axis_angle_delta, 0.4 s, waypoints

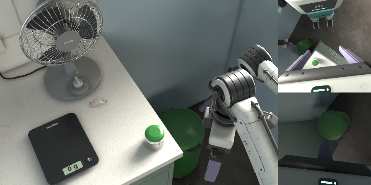R 438 -520 581, 51 22 -83, -86 12 -50, 0. L 373 0 1155, 0 0 -100, 0 100 0, 128. Camera 411 454 1974, 19 -57 -80, -96 -28 -3

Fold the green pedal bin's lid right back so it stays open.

right position: -2.6 2.1 -9.7; rotation: -0.14 -0.40 0.91 16.7
left position: 0.0 0.0 0.0; rotation: 0.55 0.84 -0.02 0.1
